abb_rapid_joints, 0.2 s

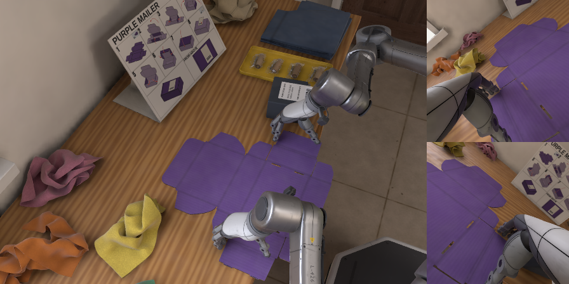R joints 55 47 -60 138 48 -102 89, 503 -104 815, -21 0 -98, 98 2 -21, 104, tips 9 -10 133, 25 113 135, 7 111 136, -11 113 131. L joints 32 62 -34 138 51 -96 65, 512 271 814, -21 0 -98, -98 0 21, 99, tips 9 6 134, 25 -108 136, 6 -110 135, -11 -111 131. Torso joints 585. Base. Camera 364 771 1832, 27 -58 -77, -91 -41 -1
T_ROB_R: MoveAbsJ [54.9,46.8,-60.0,137.7,48.2,-102.3,89.3], vmax, fine, tool0;
T_ROB_R: g_MoveTo 103.7;
T_ROB_R: Set_thumb [8.7,-10.1,133.0];
T_ROB_R: Set_index [24.9,112.6,134.8];
T_ROB_R: Set_middle [6.7,111.5,135.5];
T_ROB_R: Set_ring [-11.4,113.2,131.3];
T_ROB_L: MoveAbsJ [31.8,61.7,-33.9,138.2,50.5,-95.7,65.4], vmax, fine, tool0;
T_ROB_L: g_MoveTo 99.0;
T_ROB_L: Set_thumb [9.3,5.8,134.0];
T_ROB_L: Set_index [24.7,-108.4,136.1];
T_ROB_L: Set_middle [6.3,-110.3,135.4];
T_ROB_L: Set_ring [-11.4,-110.6,131.3];
Set_torso [585.2];
Set_base [0.0,0.0,0.0];

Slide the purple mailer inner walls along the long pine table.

T_ROB_R: MoveAbsJ [56.3,49.8,-55.9,138.3,54.1,-98.4,81.9], vmax, fine, tool0;
T_ROB_R: Set_thumb [8.8,-9.9,133.1];
T_ROB_R: Set_index [24.9,112.2,134.9];
T_ROB_R: Set_middle [6.5,112.0,136.1];
T_ROB_R: Set_ring [-11.4,113.0,131.4];
T_ROB_L: MoveAbsJ [39.6,59.7,-33.6,130.7,56.3,-97.7,62.4], vmax, fine, tool0;
T_ROB_L: g_MoveTo 82.2;
T_ROB_L: Set_thumb [11.4,-4.2,134.0];
T_ROB_L: Set_index [24.7,-100.4,135.1];
T_ROB_L: Set_middle [6.3,-100.3,135.4];
T_ROB_L: Set_ring [-11.4,-100.6,131.3];
Set_base [0.1,0.1,0.0];
